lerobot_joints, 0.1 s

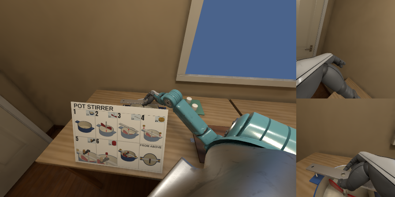R joints 2 30 11 123 25 -66 69, 498 -343 122, 50 49 -71, 70 -71 0, 15, tips 15 27 124, 15 68 125, 7 45 63. L joints 80 37 -20 103 71 -83 80, 532 160 523, 18 -87 -45, -98 -18 -3, 96, tips 15 12 123, 21 -106 124, 4 -106 125. Torso joints 357. Base. Head -40 40. Camera 117 -55 553, 58 -49 -64, -64 -76 0
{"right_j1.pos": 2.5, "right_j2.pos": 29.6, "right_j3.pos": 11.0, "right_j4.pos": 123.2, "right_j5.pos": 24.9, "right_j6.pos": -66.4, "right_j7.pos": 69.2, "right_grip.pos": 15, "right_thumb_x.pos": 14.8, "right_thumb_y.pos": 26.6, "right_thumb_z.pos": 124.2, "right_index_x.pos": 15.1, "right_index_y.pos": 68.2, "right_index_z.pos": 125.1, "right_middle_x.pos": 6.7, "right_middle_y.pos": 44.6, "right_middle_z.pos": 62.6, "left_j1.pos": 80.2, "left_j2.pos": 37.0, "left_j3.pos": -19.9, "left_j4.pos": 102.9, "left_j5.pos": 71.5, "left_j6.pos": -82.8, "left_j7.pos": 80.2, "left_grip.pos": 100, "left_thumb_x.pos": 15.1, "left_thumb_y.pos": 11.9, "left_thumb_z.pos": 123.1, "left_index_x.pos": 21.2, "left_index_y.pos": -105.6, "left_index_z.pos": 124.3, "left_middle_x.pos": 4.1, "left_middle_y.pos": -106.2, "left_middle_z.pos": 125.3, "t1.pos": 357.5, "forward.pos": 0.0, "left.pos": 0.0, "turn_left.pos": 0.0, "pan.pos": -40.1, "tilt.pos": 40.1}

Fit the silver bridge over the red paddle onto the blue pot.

{"right_j1.pos": 2.2, "right_j2.pos": 29.1, "right_j3.pos": 10.8, "right_j4.pos": 122.7, "right_j5.pos": 24.5, "right_j6.pos": -65.4, "right_j7.pos": 68.9, "right_grip.pos": 0, "right_thumb_x.pos": 16.4, "right_thumb_y.pos": 40.2, "right_thumb_z.pos": 120.3, "right_index_x.pos": 16.9, "right_index_y.pos": 54.4, "right_index_z.pos": 120.7, "right_middle_x.pos": 6.7, "right_middle_y.pos": 44.1, "right_middle_z.pos": 63.2, "left_j1.pos": 80.1, "left_j2.pos": 37.0, "left_j3.pos": -19.9, "left_j4.pos": 102.9, "left_j5.pos": 71.5, "left_j6.pos": -82.8, "left_j7.pos": 80.1, "left_grip.pos": 100, "left_thumb_x.pos": 15.1, "left_thumb_y.pos": 11.9, "left_thumb_z.pos": 123.1, "left_index_x.pos": 21.2, "left_index_y.pos": -105.6, "left_index_z.pos": 124.3, "left_middle_x.pos": 4.1, "left_middle_y.pos": -106.1, "left_middle_z.pos": 125.3, "t1.pos": 357.5, "forward.pos": 0.0, "left.pos": 0.0, "turn_left.pos": 0.0, "pan.pos": -40.1, "tilt.pos": 40.1}
